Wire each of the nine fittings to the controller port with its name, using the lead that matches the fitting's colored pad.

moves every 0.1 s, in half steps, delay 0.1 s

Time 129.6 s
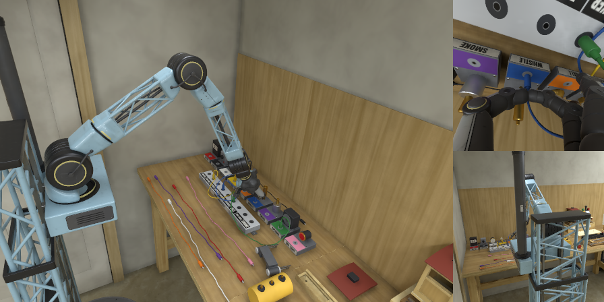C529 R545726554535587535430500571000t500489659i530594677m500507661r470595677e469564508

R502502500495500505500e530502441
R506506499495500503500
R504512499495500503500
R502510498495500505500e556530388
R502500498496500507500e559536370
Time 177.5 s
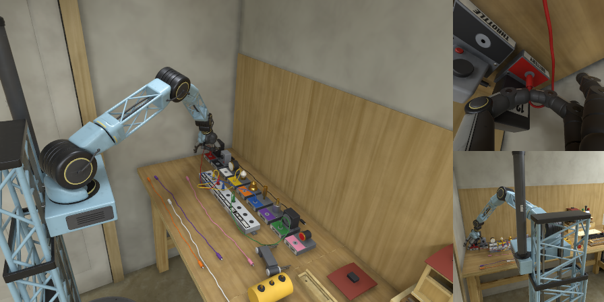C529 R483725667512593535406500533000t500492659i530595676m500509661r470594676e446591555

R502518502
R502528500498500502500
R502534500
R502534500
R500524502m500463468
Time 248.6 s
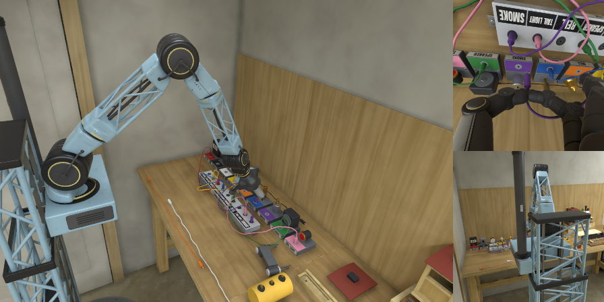C529 R548709529542585531443498582000t500489659i530599674m500507661r470599674e467551485

R544548512t500523482m500465469r500498501
R532542513i500498501m500464469r500498501
R518528510t500524482m500464468r500498501
Ri500498501r500498501
Rt500521484i500496502m500467473r500495502
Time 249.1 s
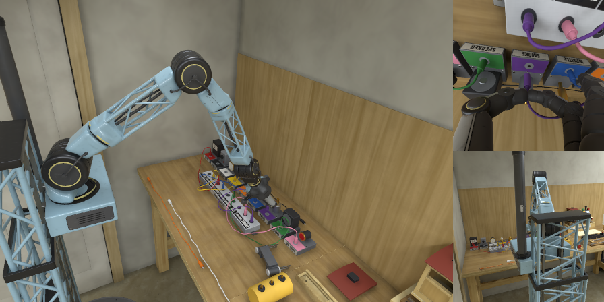C529 R557719531544585531442500582000t500489659i530597675m500507661r470597675e474560488

Rt500518487i500493503m500471478r500492503
Rt500515490i500493503m500476483r500492503
R500500502t500513492i500496501m500479486r500496502
Ri500499500r500501500
Rt500513491i500503499r500503499
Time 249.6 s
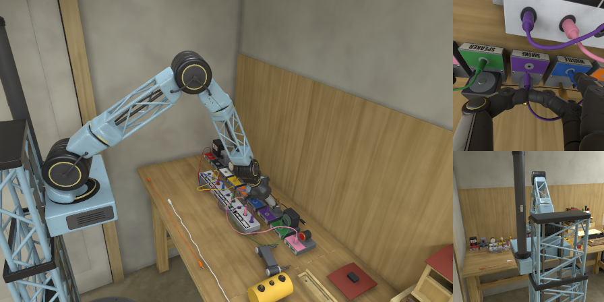C529 R557719531544584531443500582000t500488659i530590678m500507661r470589678e473560489

Rr500503498
Ri500503499r500503499
Rr500502499
Ri500501499
Ri500501499
Rr500501500
hold
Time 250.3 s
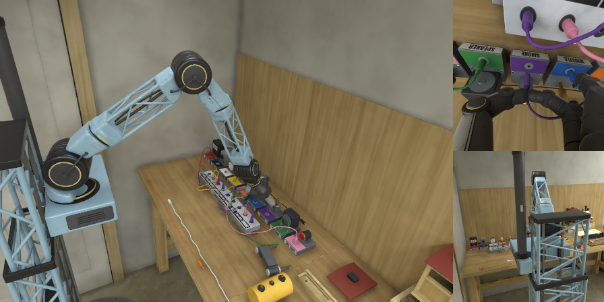C529 R557719531544584531443500582000t500488659i530594676m500507661r470595676e473560489

hold
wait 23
R497514503
R496526507
R500526510
R506514508
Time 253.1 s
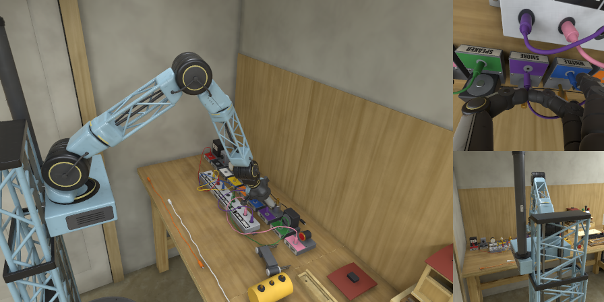C529 R557722532544585531443500582000t500488659i530594676m500507661r470595677e474562492

R509510504
R507512504
R504514501
R499512496
R497510495t500516489m500476482
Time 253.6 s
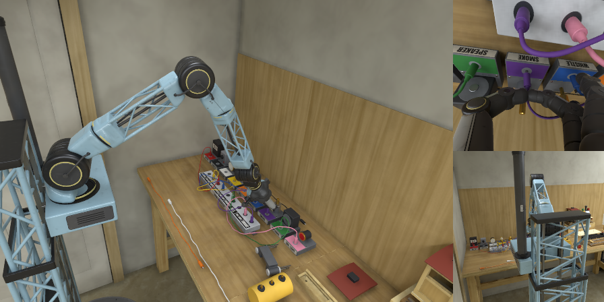C529 R558725533544584531443500582000t500488659i530594676m500507661r470595677e476565493

Rt500518487m500472479
R498506500t500520485m500469475
Rt500522483m500467472
Rt500524481m500464468
R500506500496504507500t500525480m500463466
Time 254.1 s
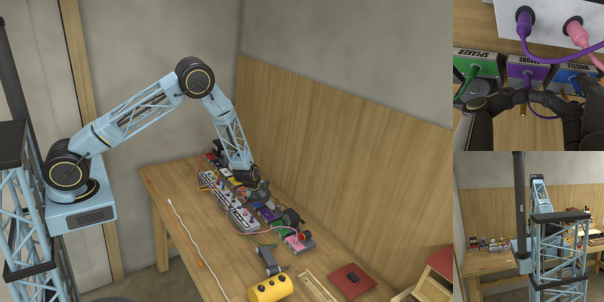C529 R558725532544584531443500582000t500489659i530594676m500507661r470595677e476565493

R500506500490508516500
R502504498484512525500
R505504497481512529500m500463467e537526408
R505506497486510524500
R500514500
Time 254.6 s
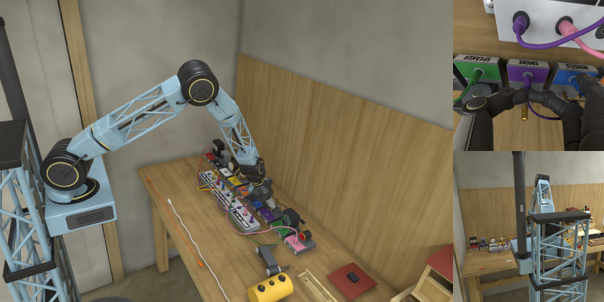C529 R558726532532593518449501586000t500489659i530594676m500507661r470595677e482568478

R498522500499502506500
R498530500
R500526500
hold
R500520500
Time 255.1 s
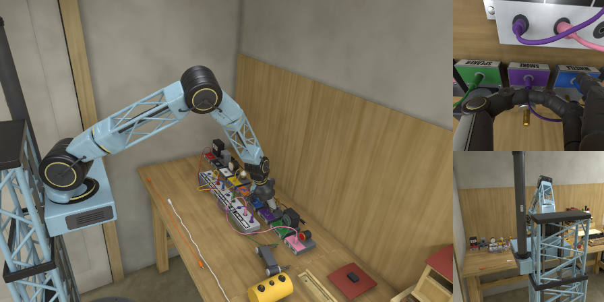C529 R558727532529594517451500587000t500489658i530594676m500507660r470595677e483570477

R500510500
R500502500
R500496500
R500492500
hold
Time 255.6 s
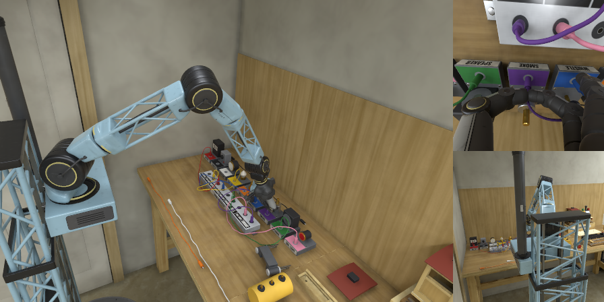C529 R558726532528595516450500587000t500489659i530594676m500507661r470595677e483569476

Rt500522483i500498501m500466472r500498501
Rt500521484m500468474
Rt500523482i500499500m500465470r500499500
R500498500t500524481i500501500m500465469r500500499
R500500500t500517486i500509496m500474478r500509495
R500502500t500503495i500517491m500494492r500517491
Rt500492499i500520488m500510498r500524486
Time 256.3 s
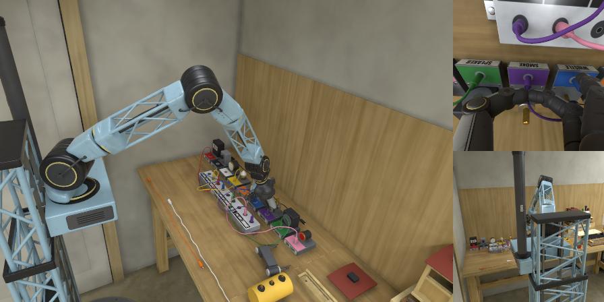C529 R558726532528595516451500587000t500489659i530598675m500507661r470597675e483569476

Rt500490500i500516490m500512500r500520487
R500496500t500490500i500514490m500513501r500516488
R497496497t500495500i500510492m500507501
R486490489t500499500i500508493m500502500
R477482476i500505496m500499500
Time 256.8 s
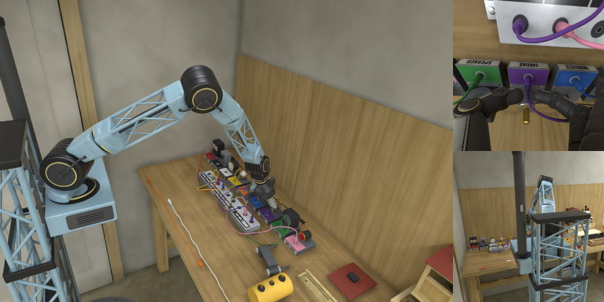C529 R558726531528595516451500587017t500479658i530621660m500519660r470624658e482568475

R480478454
R490480434
R505486417
R512482410
R509468414
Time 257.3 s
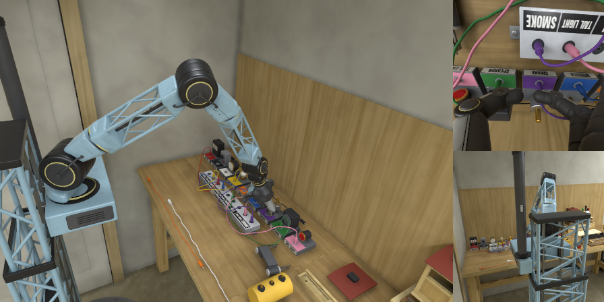C529 R555721517528594516451500587016t500480658i530625657m500518660r470624657e479562463

R502448427
R493428443
R482418463
R457428490501502504500
R432448517502504509500
